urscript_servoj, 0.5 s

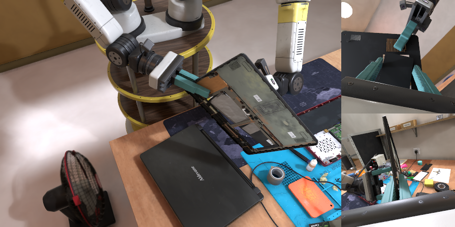R joints 28 35 36 125 128 40 0, 665 45 312, 65 73 -21, 75 -66 0, 8. L joints 32 60 16 92 81 88 -37, 682 99 274, 30 -91 28, -34 -38 -86, 76. Camera 1109 -110 781, -64 8 -76, 22 97 -8
servoj([0.4919, 0.6190, 0.6329, 2.1815, 2.2253, 0.7012, -0.0005]) # right
rq_move(237) # right
servoj([0.5651, 1.0420, 0.2823, 1.6137, 1.4213, 1.5321, -0.6385]) # left
rq_move(79) # left

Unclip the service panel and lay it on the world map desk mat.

servoj([0.4932, 0.6208, 0.6331, 2.1825, 2.2255, 0.7071, -0.0033]) # right
rq_move(254) # right
servoj([0.5302, 1.0964, 0.2957, 1.5041, 1.3962, 1.5577, -0.5917]) # left
rq_move(82) # left
